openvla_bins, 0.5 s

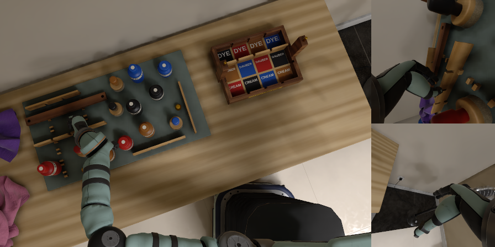R 760 21 931, 0 12 99, 31 -94 12, 81, tips 13 -10 103, 18 89 104, 3 90 105. L -362 23 1119, -53 28 80, 32 94 -11, 15, tips 13 -26 104, 18 -53 105, 4 -53 105. Base. Camera 1978, 0 -12 -99

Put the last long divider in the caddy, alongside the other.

128 128 128 128 128 128 255 128 128 128 128 128 128 128 128 128 128 131 145 126 128 126 46 128 128 128 128 128 128 128 128 128 128 128 128
